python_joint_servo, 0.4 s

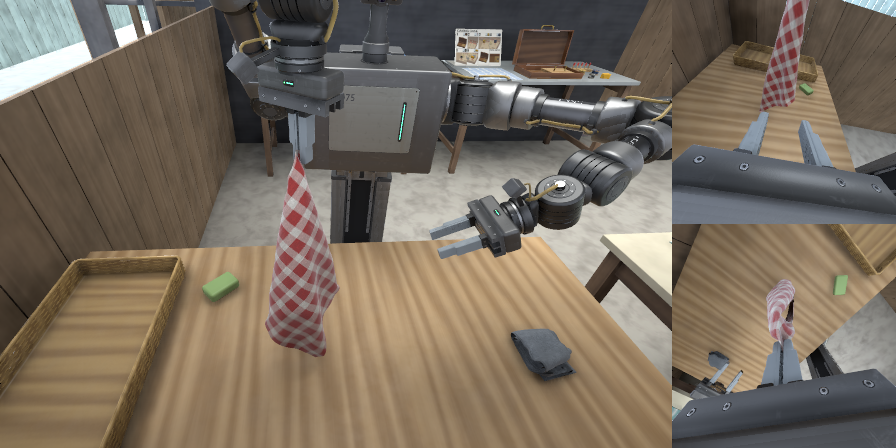R joints 148 8 -126 87 -70 58 10, 501 -129 457, 0 0 -100, -50 -87 0, 2. L joints 101 56 -109 120 -15 20 -99, 484 121 280, 8 -90 -42, -100 -9 0, 43. Torso joints 727. Base. Camera 966 -69 683, -79 -1 -61, -4 100 3
right.servo_j([2.576, 0.137, -2.197, 1.518, -1.228, 1.011, 0.182])
right.gripper.move(0.002)
left.servo_j([1.761, 0.982, -1.894, 2.092, -0.265, 0.353, -1.733])
left.gripper.move(0.043)
torso.move(0.727)
base.move(0.000, 0.000, 0.000)

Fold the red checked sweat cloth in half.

right.gripper.move(0.000)
